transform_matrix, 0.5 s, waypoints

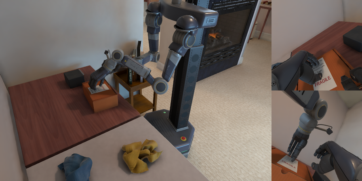R 507 22 155, 87 14 -47, 47 5 88, 22, tips 15 28 125, 21 65 126, 4 65 126, -12 66 122, -27 67 109. L 584 100 109, 10 -16 -98, -98 -17 -8, 30, tips 15 -26 124, 21 -68 125, 4 -73 128, -13 -70 121, -27 -71 109. Base. Camera 688 1120 748, -27 -78 -56, -94 33 0
right matrix: -0.150 0.470 0.870 0.507 0.988 0.050 0.144 0.022 0.024 0.881 -0.472 0.155; gripper: 0.022; thumb: 0.015 0.028 0.125; index: 0.021 0.065 0.126; middle: 0.004 0.065 0.126; ring: -0.012 0.066 0.122; little: -0.027 0.067 0.109
left matrix: 0.152 -0.983 0.103 0.584 -0.972 -0.167 -0.163 0.100 0.177 -0.075 -0.981 0.109; gripper: 0.030; thumb: 0.015 -0.026 0.124; index: 0.021 -0.068 0.125; middle: 0.004 -0.073 0.128; ring: -0.013 -0.070 0.121; little: -0.027 -0.071 0.109
base: 0.000 0.000 0.000

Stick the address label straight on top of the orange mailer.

right matrix: -0.149 0.469 0.871 0.506 0.989 0.050 0.143 0.021 0.023 0.882 -0.471 0.156; ring: -0.012 0.065 0.122; little: -0.027 0.068 0.109
left matrix: 0.156 -0.981 0.117 0.557 -0.972 -0.174 -0.160 0.096 0.177 -0.089 -0.980 0.094; gripper: 0.028; middle: 0.004 -0.069 0.126; ring: -0.012 -0.069 0.121
